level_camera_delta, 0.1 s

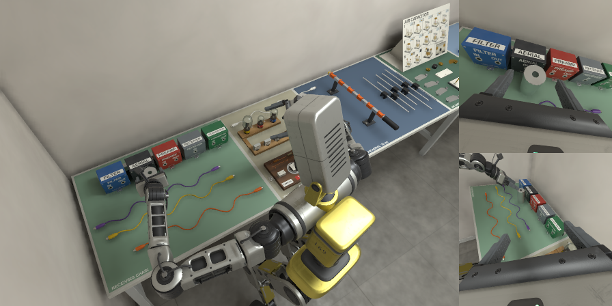R 168 853 814, -88 47 4, -14 -35 92, 110. L -312 1019 679, -33 54 77, 90 -8 43, 86. Base. Camera 1156, 1 79 61, 100 -1 0

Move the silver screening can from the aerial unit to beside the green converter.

R500500500 L512515491494494505500
